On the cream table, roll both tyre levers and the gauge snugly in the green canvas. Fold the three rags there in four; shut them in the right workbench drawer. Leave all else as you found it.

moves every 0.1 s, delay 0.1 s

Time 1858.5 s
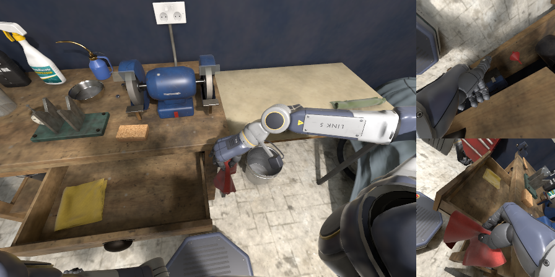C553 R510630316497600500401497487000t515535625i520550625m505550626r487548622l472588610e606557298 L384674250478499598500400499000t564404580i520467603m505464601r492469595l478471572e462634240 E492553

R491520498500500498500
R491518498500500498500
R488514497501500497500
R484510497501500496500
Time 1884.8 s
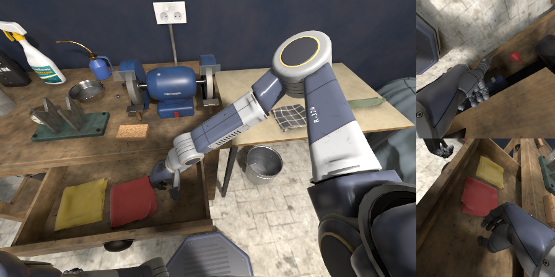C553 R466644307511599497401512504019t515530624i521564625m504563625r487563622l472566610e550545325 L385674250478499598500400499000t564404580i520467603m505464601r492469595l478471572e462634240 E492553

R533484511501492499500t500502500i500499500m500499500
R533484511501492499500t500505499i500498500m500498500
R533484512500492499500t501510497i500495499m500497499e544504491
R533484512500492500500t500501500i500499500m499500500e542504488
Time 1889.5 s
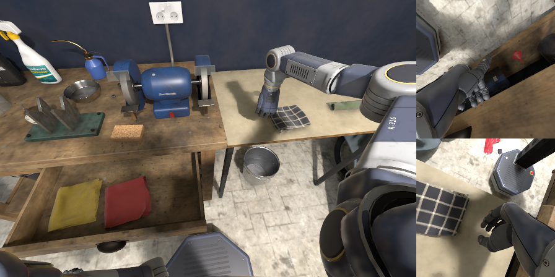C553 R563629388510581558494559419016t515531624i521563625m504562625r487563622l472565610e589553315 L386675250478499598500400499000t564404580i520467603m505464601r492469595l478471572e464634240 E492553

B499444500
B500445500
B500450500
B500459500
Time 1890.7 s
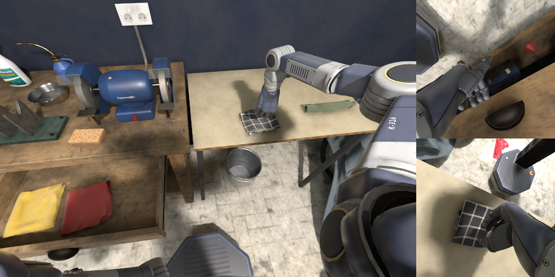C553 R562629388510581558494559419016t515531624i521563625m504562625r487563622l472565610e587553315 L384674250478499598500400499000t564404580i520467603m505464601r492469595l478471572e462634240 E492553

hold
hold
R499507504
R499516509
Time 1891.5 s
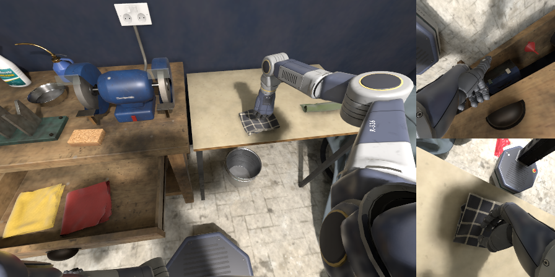C553 R561640394510581558494559419016t515531624i521563625m504562625r487563622l472565610e580562319 L384674250478499598500400500000t564404580i520467603m505464601r492469595l478471572e462634240 E492553

R499513506
R500508501
R500506499
R500506499
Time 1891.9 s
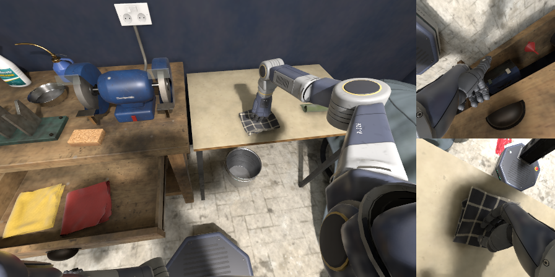C553 R561644396510581558494559419016t515531624i521563625m504562625r487563622l472565610e578565320 L384674250478499598500400499000t564404580i520467603m505464601r492469595l478471572e462634240 E492553

R500506499
R500505499e497500501
hold
R499500499
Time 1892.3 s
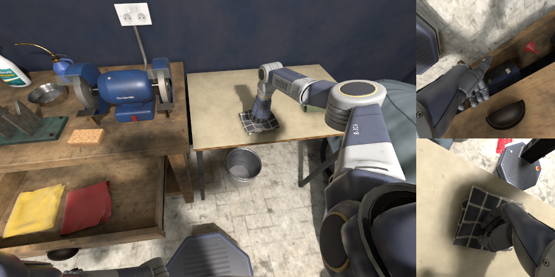C553 R561646396510581558494559419016t515531624i521563625m504562625r487563622l472565610e577566320 L384674250478499598500400499000t564404580i520467603m505464601r492469595l478471572e462634240 E492553

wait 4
R500500499
hold
hold
R500500499
hold
hold
hold
R499500499500501500500m499501499
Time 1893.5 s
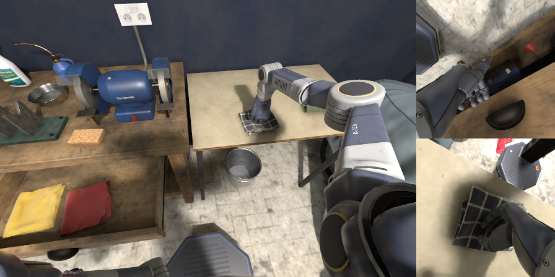C553 R561647396510581558494559419016t515531624i521562625m504562625r487563622l472565610e577566320 L384674250478499598500400499000t564404580i520467603m505464601r492469595l478471572e462634240 E492553

R498500497500506500500
R496500496500512500500m500501500
R495500496500515500500m500502501
R495500496499515500500
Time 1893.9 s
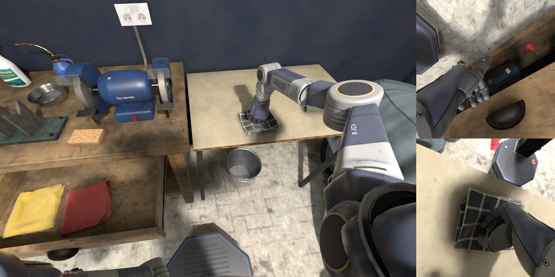C553 R560647394520581555479558421016t515531624i521562625m504562624r487563622l472565610e576567321 L384674250478499598500400499000t564404580i520467603m505464601r492469595l478471572e462634240 E492553

R495500496499515500500m500502501
R494500496499515500500
R494500496500515500500
R494501496500515500500m500503501
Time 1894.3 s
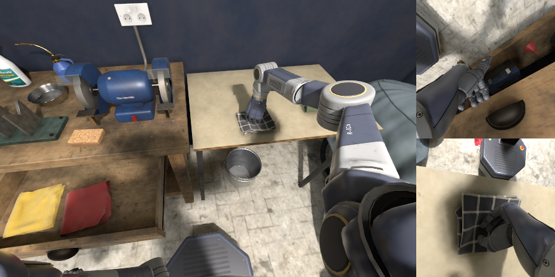C553 R558647393532582548462557427015t515531624i521562625m504561625r487563622l472565610e573568322 L384674250478499598500400499000t564404580i520467603m505464601r492469595l478471572e462634240 E492553

R494501496499515501500
R494500496499515501500m500503502
R494500496499515500500i500500501
R494500496499515500500m499503502
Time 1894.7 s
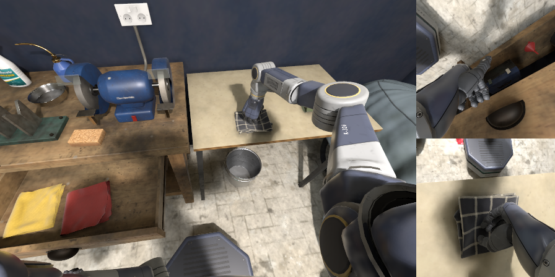C553 R556647391541583538446555437015t515531624i521562625m504561625r487563622l472565610e570569323 L384674250478499598500400499000t564404580i520467603m505464601r492469595l478471572e462634240 E492553

R495501496500515501500m499504501
R495501496500515501500
R494500496499515501500
R493500496499515501500i500501500
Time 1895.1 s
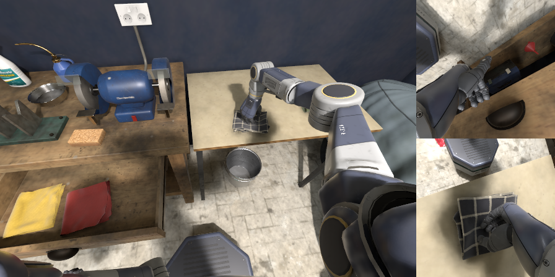C553 R554647389547584527432554451015t515531624i521562626m504562625r487563622l472565610e569570323 L384674250478499598500400499000t564404580i520467603m505464601r492469595l478471572e462634240 E492553

R494501497499515502500m500504501
R495501497500515502500
R495500496500515501500
R495500496499515501500i500502500m500505502
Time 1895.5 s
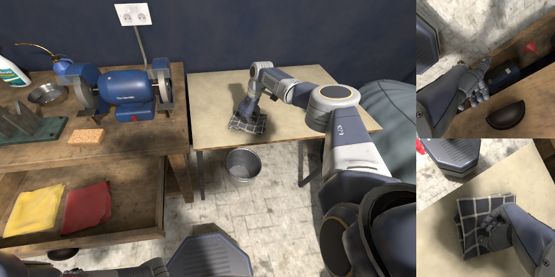C553 R552647388550585516422552465015t515531624i521561625m504562625r487563622l472565610e569571323 L384674250478499598500400499000t564404580i520467603m505464601r492469595l478471572e462634240 E492553

R494501496499515502500
R494501496500516502500
R495501496500516502500
R495501497500515502500
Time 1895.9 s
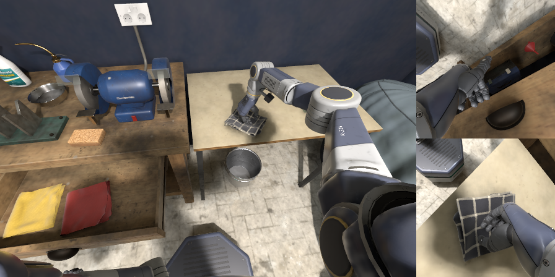C553 R550648386549587502414549487015t515531624i521562625m504562625r487563622l472565610e569571323 L384674250478499598500400499000t564404580i520467603m505464601r492469595l478471572e462634240 E492553

R494501497500515502500
R494501496500515502500
R495501496500515502500
R495501497500513501500i501502501m500505502
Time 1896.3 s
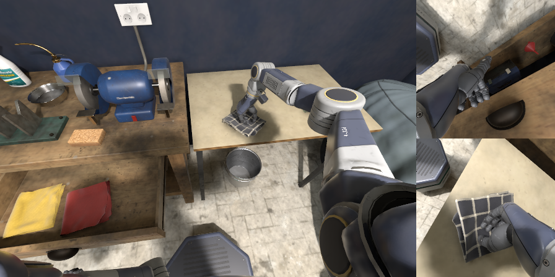C553 R547648385546588492412547504015t515531624i521562625m504562625r487563622l472565610e572572322 L384674250478499598500400499000t564404580i520467603m505464601r492469595l478471572e462634240 E492553

R497501497500508501500
hold
Rm500505501
hold
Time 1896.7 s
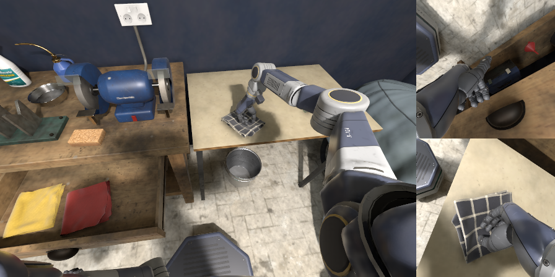C553 R546648385545589489412546511016t515531624i521562625m504563625r487563622l472565610e573572321 L384674250478499598500400499000t564404580i520467603m505464601r492469595l478471572e462634240 E492553

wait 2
Ri500503500
Rt500495500m499505502
Rt498486501
Rt498485500i500502501
Rt498485500
hold
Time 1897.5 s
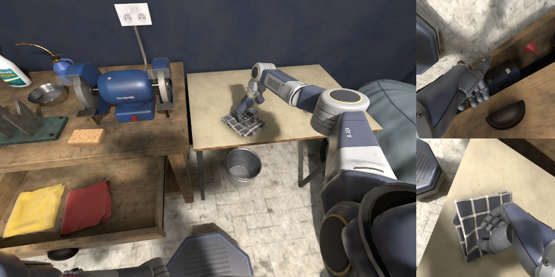C553 R546648385545589489412546511031t513517625i521562625m504563625r487563622l472565610e573572321 L384674250478499598500400499000t564404580i520467603m505464601r492469595l478471572e462634240 E492553

hold
hold
hold
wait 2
R501502499500499502500
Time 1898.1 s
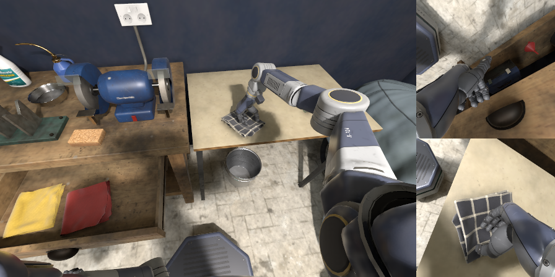C553 R546648385545589489412546511036t512512625i521562625m504563625r487563622l472565610e573572321 L384674250478499598500400499000t564404580i520467603m505464601r492469595l478471572e462634240 E492553

R502503499501499509500
R504503499502499514500
R505503499503499516500
R505503499503500517500
